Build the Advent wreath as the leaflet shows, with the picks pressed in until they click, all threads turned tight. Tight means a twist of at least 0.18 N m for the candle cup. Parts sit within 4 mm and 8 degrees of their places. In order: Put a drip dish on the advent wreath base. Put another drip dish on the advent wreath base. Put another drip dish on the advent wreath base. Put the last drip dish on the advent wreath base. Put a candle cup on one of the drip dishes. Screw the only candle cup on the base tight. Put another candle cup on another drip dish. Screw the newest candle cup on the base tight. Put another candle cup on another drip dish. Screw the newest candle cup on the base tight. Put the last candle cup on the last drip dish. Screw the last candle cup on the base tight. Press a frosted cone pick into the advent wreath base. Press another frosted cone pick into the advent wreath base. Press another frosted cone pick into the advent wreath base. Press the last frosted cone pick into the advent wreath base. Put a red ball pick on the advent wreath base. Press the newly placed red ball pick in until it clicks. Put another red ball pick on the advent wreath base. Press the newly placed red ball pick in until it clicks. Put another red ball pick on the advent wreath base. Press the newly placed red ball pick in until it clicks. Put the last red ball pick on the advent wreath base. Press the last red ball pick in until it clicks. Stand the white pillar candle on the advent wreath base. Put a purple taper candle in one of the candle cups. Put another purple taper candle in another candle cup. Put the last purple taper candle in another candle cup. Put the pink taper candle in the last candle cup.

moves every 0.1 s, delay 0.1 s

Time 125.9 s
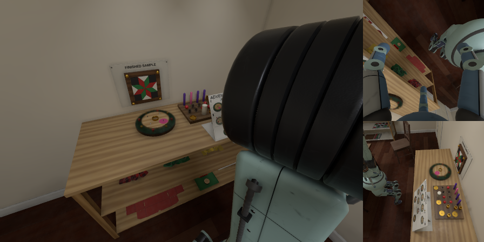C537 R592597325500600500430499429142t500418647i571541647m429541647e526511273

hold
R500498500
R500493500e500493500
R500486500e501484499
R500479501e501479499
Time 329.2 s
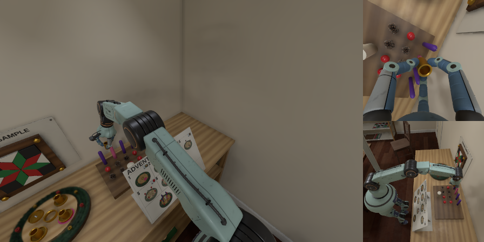C537 R393646388470595495438485577023t500481646i516509646m481510647e472568331

B500536500
B500537500
B501538500
B501539500
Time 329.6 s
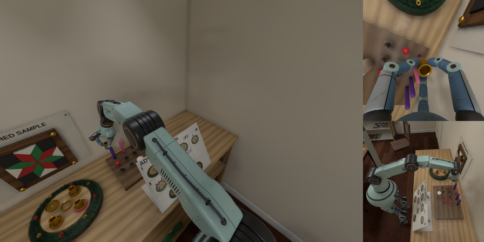C537 R393646389470595495438485577023t500481646i516509646m481510647e472568332

B500539500
B500538500
B500538499
R500500500 B500537499
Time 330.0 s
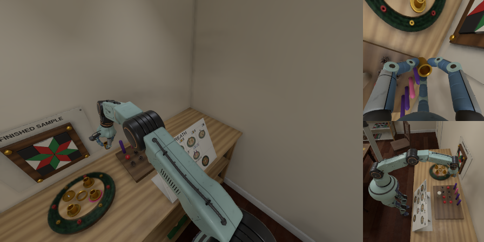C537 R393646389470595495438485577023t500481646i516509646m481510647e473568332

B500535500
B500534500
B500532500
Rt499517492i483492491m522484485 B500530500
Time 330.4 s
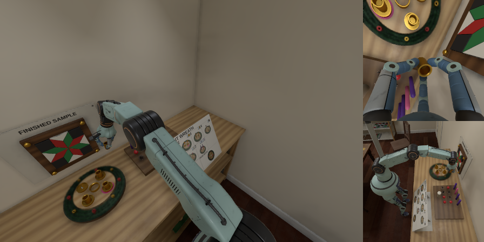C537 R393646389470595495438485577023t500481646i516509646m481510647e474568333

B500528500
B500524500
B500521500
B500518500
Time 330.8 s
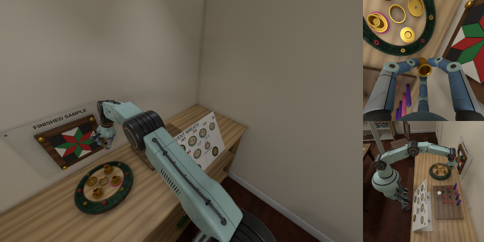C537 R393646389470595495438485577023t500481646i516509646m481510647e474568333

B500514499
B500511500
B500508500
hold
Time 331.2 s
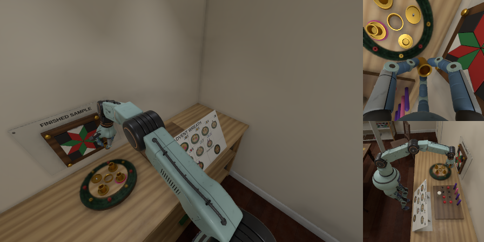C537 R393646389470595495438485577023t500481646i516509646m481510647e473568332

hold
hold
R497505492500496500500
R492511482500492500500
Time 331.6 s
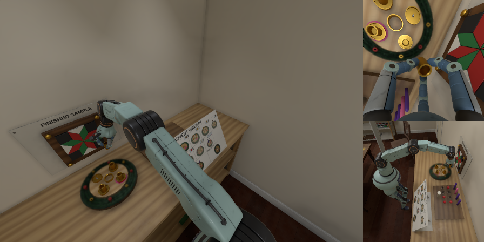C537 R393646388470595495438485577023t500481646i516509646m481510647e472568331

R486519470500484500500
R483525462500476500500t499517492i484492492
R481530457500472500500t499517491
R480532456500472500500
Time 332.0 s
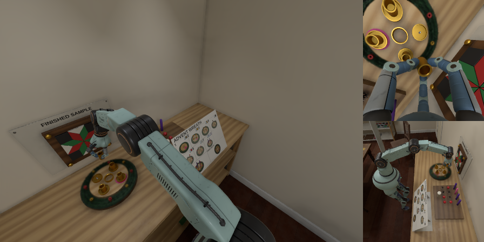C537 R387655374473595486419485556023t500481646i516509646m481510647e469570328

R483531462500477500500t499517491m523484484
R488529472500483500500t499517491
R494523486t499517491
R499519496500498500500t499517492i484493492m522484485
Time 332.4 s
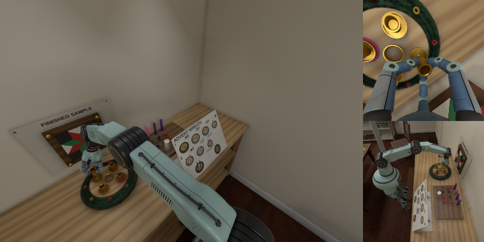C537 R381668359478595479405485529023t500481646i516509646m482510647e462579324

R500511500
Rt499517491
Rt499517491
Rt499517491
R501500500t499517492
